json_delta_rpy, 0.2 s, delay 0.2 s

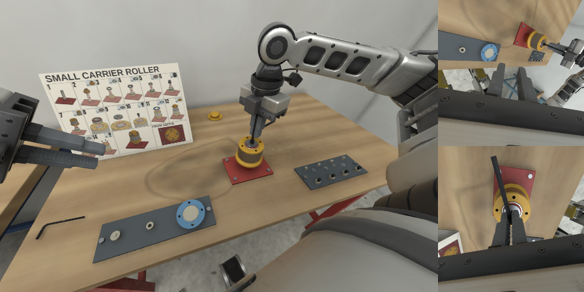R 358 -278 157, 0 0 -100, -98 -18 0, 6. L 352 78 240, 0 -71 -71, 0 -71 71, 22. Base. Camera 113 -37 420, 64 -32 -70, -45 -89 0

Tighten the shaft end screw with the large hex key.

{"right": {"position": {"x": -1.0, "y": 0.5, "z": 0.0}, "rotation": {"roll": 0.0, "pitch": 0.0, "yaw": -3.1}}}
